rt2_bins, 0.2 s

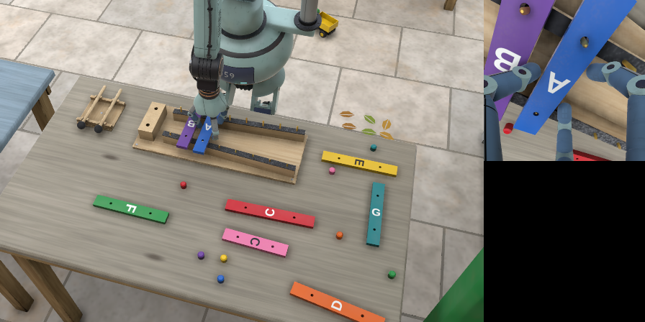R 313 7 53, -1 -1 -100, 0 100 -1, 55, tips 0 -37 146, 30 18 146, -30 18 146. Base. Camera 1268 356 1235, -58 -15 -80, -26 97 0

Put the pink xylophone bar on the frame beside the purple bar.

0 131 130 144 128 128 125 149 128 126 128 129 129 128 127 129 128 128 128 128
